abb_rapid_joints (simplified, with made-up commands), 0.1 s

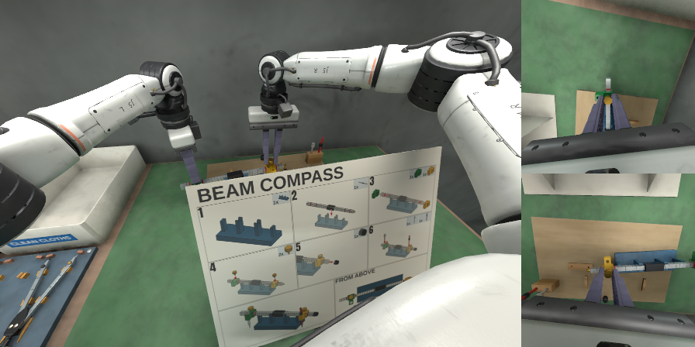R joints 110 37 -113 76 -71 84 -126, 552 -256 113, 0 0 -100, 32 95 0, 19. L joints 95 -9 -87 34 -89 95 136, 581 -20 106, 0 0 -100, 100 3 0, 18. Torso joints 393. Base. Head -25 42. Camera 146 -35 464, 68 -31 -67, -42 -91 0
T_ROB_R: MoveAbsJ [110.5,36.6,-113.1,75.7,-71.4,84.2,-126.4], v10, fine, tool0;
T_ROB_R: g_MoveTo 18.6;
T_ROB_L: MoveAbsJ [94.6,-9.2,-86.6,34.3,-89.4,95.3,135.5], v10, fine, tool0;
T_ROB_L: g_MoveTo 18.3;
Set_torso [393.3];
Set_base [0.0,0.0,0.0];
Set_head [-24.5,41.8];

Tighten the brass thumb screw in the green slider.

T_ROB_R: MoveAbsJ [110.0,36.6,-113.2,75.6,-71.7,83.7,-126.5], v30, fine, tool0;
T_ROB_R: g_MoveTo 0.0;
T_ROB_L: g_MoveTo 0.0;
Set_base [-0.1,0.0,0.0];
